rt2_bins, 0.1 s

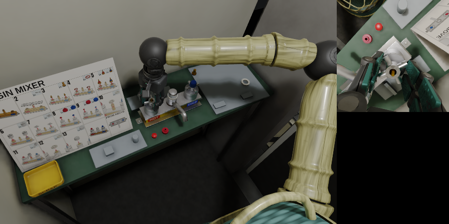R 636 6 114, 0 0 -100, 75 66 0, 46. Base. Camera 147 155 832, 50 -22 -84, -29 -95 8

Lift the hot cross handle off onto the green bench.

0 128 128 132 128 128 128 170 128 128 128
